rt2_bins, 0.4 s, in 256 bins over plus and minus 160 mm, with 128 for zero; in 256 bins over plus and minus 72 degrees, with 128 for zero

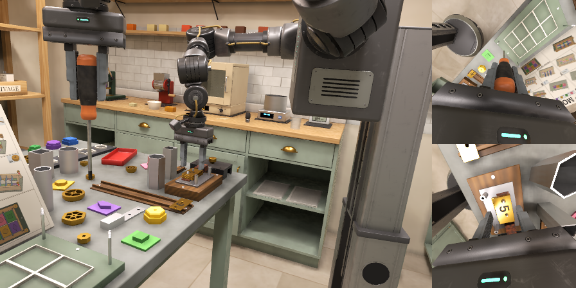R 402 -59 81, 0 1 -100, 98 -22 0, 50. L 460 399 329, 0 0 -100, 93 37 0, 29. Base. Camera 161 867 388, 18 -95 -24, -98 -20 7

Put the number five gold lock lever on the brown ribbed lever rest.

0 128 125 118 128 128 128 139 128 128 128 128 128 128 255 128 128 128
